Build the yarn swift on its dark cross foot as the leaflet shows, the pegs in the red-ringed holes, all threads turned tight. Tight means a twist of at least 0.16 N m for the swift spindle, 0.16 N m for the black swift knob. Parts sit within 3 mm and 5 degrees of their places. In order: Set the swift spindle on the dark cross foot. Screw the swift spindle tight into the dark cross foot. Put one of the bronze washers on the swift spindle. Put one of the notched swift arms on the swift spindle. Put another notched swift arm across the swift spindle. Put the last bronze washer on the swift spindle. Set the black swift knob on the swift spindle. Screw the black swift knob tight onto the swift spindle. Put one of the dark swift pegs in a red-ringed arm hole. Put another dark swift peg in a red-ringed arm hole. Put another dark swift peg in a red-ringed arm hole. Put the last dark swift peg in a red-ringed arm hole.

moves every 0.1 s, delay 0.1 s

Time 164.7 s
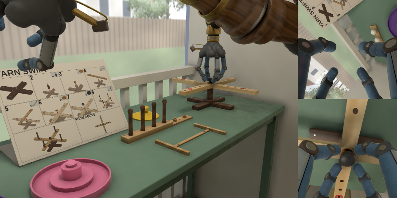C515 R579560581500600500593500536045t500468679i532500679m500532679r468500679e640489496 L434506378436558551554581475070t500545679i545500679m500455679r455500679e573500370

R500498499500450501500
R500498499500450500500
R501498499500450500500e514486515
R501499499500451501500
R500499498499451501500
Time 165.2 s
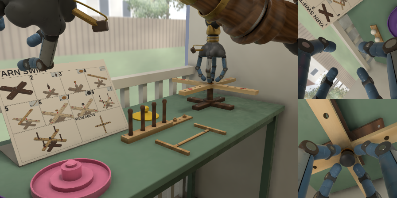C515 R580560581500600501524499597045t500468679i532500679m500532679r468500679e650482503 L434506378436558551554581475070t500545679i545500679m500455679r455500679e573500370

R500498499500450500500
R500498499500450500500
R500498499499450500500
R500498499499450500500
R501498499500450501500
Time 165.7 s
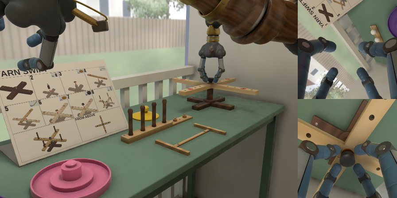C515 R579560581500600500435500576045t500468679i532500679m500532679r468500679e657470514 L434506378436558551554581475070t500545679i545500679m500455679r455500679e573500370

R501498498500450501500
R501498498500450500500
R500498498500450500500
R499498499500450501500e502482514
R499499499500450500500
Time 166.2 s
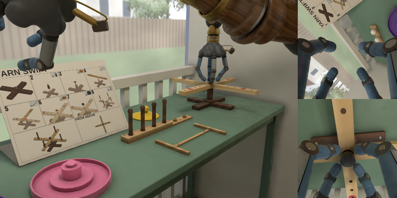C515 R580560581500600501401500490045t500468679i532500679m500532679r468500679e661459522 L434506378436558551554581475070t500545679i545500679m500455679r455500679e573499370

R500499499500450500500
R501498499500450500500
R501498499500451500500
R500498498500458500500
R500498498500478500500
